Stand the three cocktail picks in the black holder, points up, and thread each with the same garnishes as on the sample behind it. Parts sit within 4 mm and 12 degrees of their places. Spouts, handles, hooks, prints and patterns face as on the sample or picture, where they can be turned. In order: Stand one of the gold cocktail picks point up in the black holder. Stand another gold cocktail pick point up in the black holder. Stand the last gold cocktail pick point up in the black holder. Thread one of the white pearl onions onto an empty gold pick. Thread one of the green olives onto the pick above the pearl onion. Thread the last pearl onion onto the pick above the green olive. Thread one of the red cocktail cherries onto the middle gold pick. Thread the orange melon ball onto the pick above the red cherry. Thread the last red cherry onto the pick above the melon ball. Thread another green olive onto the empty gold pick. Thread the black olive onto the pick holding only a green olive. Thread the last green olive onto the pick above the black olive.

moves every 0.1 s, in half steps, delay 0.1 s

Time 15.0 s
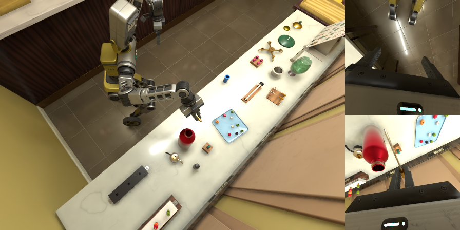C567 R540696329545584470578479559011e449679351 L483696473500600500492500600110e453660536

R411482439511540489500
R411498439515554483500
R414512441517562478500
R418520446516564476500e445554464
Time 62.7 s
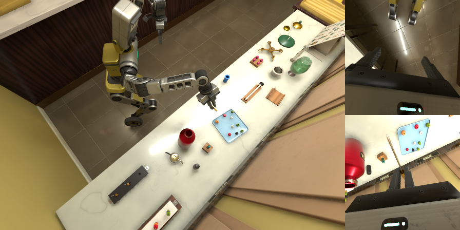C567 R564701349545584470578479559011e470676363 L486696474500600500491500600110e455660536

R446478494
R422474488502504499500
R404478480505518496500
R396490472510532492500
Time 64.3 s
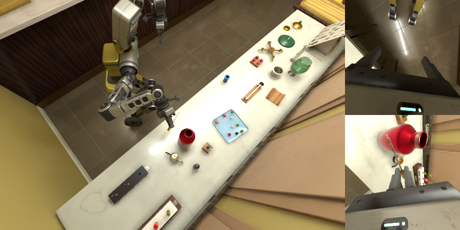C567 R504715321533574441540433438011e419699338 L486696473500600500491500600110e455660536

R451542453510560460500
R451544453509560458500
R453544452508558456500
R454544449508556456500
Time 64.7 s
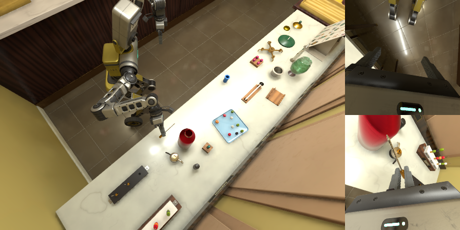C567 R494723312528569433495432427011e410701340 L486696473500600500491500600110e455660536

R454544449508556454500
R453544448505554453500
R455544447504554451500
R456546442503552449500
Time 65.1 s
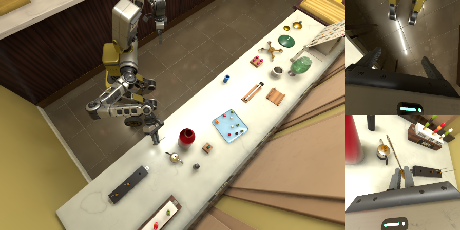C567 R483733300522562425440448439011e399705343 L486696474500600500491500600110e455660536

R457546440501552448500
R455544436501550448500
R452542429500548446500e478544504
R452540422499544449500
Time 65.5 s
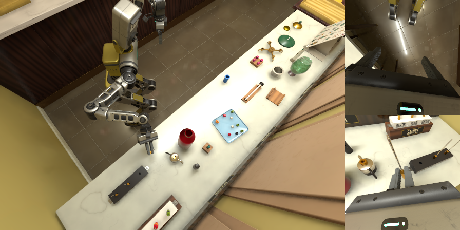C567 R475742288517556419410474464011e395710345 L486696474500600500491500600110e455660536

R456534421499534460500
R460524426500522474500
R469514443499512487500
R482506464
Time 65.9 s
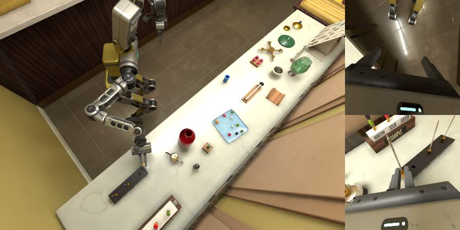C567 R465749271512552415401499485011e392718345 L486696473500600500491500600110e455660536

R493502483499500498500
hold
hold
hold
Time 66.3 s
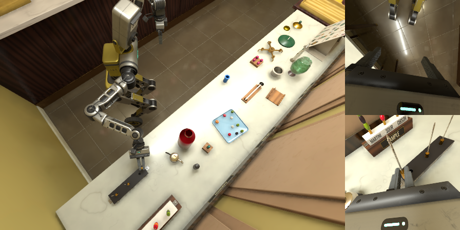C567 R464749268513552415401500485011e392718345 L486696473500600500491500600110e455660536

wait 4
R503500501
hold
hold
hold
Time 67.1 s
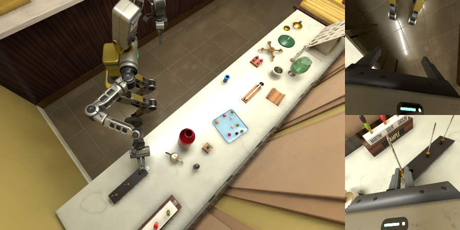C567 R465749269513552415401500485011e392718345 L486696473500600500491500600110e455660536

R489500483
R479504468
R478508466
R484508476498500501500
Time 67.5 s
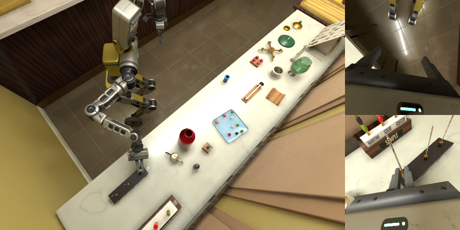C567 R462750264513552415401500485011e392718346 L486696473500600500491500600110e455660536

R490510485
R493512488
R497514493
R499516496
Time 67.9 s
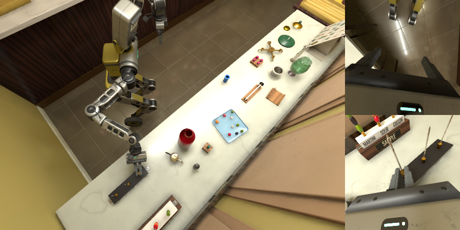C567 R460752261512551415401500485011e391719346 L486696473500600500491500600110e455660536

R499514498
R500512500
R501516502
R501522502
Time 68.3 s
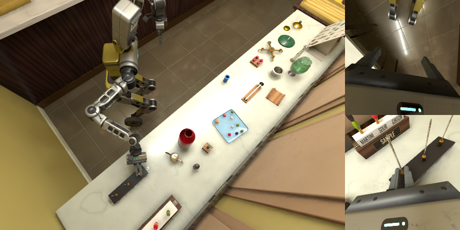C567 R460755261512551415401500485011e392720345 L486696473500600500491500600110e455660536

R500522500
R500518500
R500510500
hold
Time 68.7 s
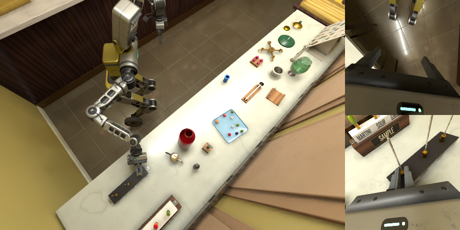C567 R460759261512551415401500485011e392721345 L486696474500600500491500600110e455660536

hold
R500502500501500502512 L504500511499494498460
L510500526500484496460
R498498505 L517498549499472492460
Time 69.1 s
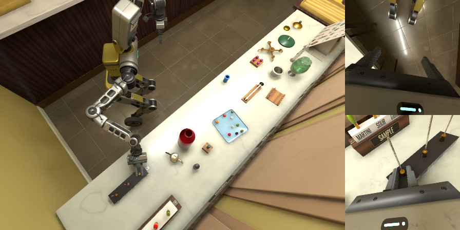C567 R460760261512551415401499485023e392721345 L487696476502600500485500599081e454660538

R497492514500500500522 L525498568499460487460
R496482527 L529498583499452486460e462506550
R496476538 L531496589499448486460
R500468549503500501500 L532496593499446486490e476520555
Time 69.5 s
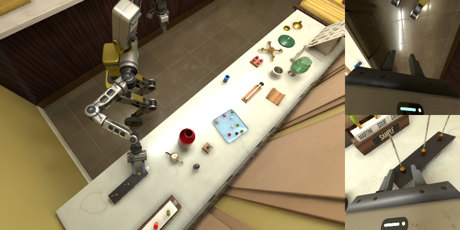C567 R459757265512551415401499485045e390720346 L492695490510599501458504591029e449661546

R507464560507498502500 L533496594500446485500e482522552
R514466568512496504500e489484511 L533498594500446485500e480520547
R519472570517494506500e498484505 L532496593500446483500e485526545
R528474571520492507500 L532496593500446483500
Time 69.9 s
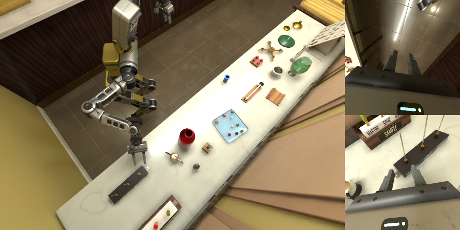C567 R462749280513558420402498483045e387716349 L500695512521597506424513564028e444667559

R533476571522492506500 L533498594500446485500
R533478573522492506500 L531496595500446485500
R535480572523492508500 L531496595500446483500e493524531
R537482571524490507500 L531496595498446484500e497526529
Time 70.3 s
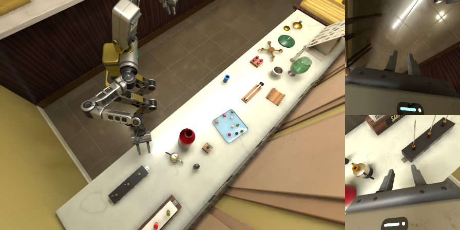C567 R468745293514569429403497477045e389713348 L506694530527595515408521534028e441670564

R536482570524490506500 L531498593499448486500e495520521
R536482570522490506500 L529496594500448485500e495514515
R539482571522490506500 L529494594500446485500e505520517
R540482573521490505500 L529496596500446483500
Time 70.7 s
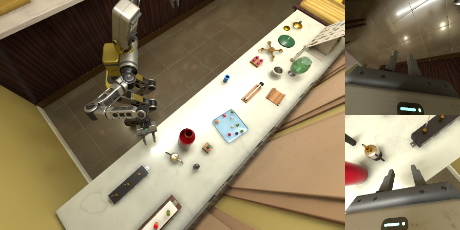C567 R477740310515582445405496468045e398711343 L513693553530592526406534491028e441676570

R539480571521492505500 L529498596500446483500
R536480570519492505500e548486481 L527496595500446485500
R535482566519492503500e543472489 L529496594500446485500
R529484557513494501500e529466497 L529496594500446485500
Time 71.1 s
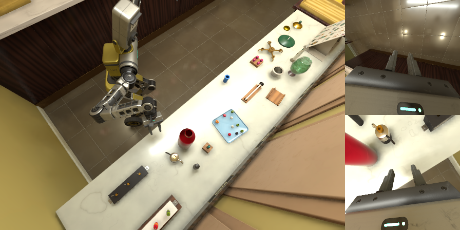C567 R485736325516589458408498462045e407708339 L520692573528588538422543455028e444678571

R522486545509496501500e524466501 L526496593500448483500
R516490530e518476502 L526498587499450486500
R512494519e512484502 L522498577499456487500
R506498509502500499500e504494500 L516498556500468489500
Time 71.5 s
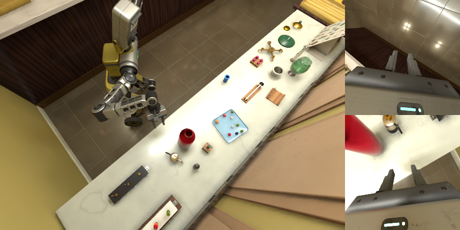C567 R489734333516591462408500460045e411702339 L525692592521586545448549430028e449678569

Re498498501 L510498535502480493500
L505498517501490497500
hold
hold
